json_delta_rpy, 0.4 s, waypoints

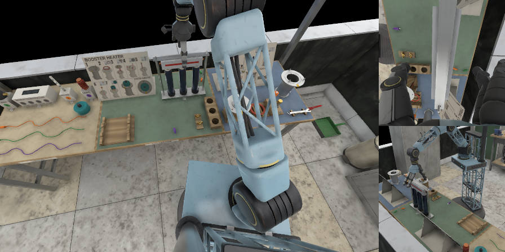R 775 351 1104, -2 6 -100, 96 30 0, 152, tips 0 -89 177, 30 123 158, 0 86 178, -30 124 157. Camera 4 212 1687, 47 6 -88, 12 -99 0

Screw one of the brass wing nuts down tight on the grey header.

{"arm": {"position": {"x": -65.7, "y": -38.4, "z": 40.0}, "rotation": {"roll": -2.2, "pitch": 0.3, "yaw": 19.5}, "grip": 0.81, "thumb": {"thumb_x": 0.0, "thumb_y": 14.1, "thumb_z": -0.5}, "index": {"index_x": 0.0, "index_y": 1.8, "index_z": -1.2}, "middle": {"middle_x": 0.0, "middle_y": -17.5, "middle_z": -0.5}, "ring": {"ring_x": 0.0, "ring_y": 0.1, "ring_z": -0.1}}}
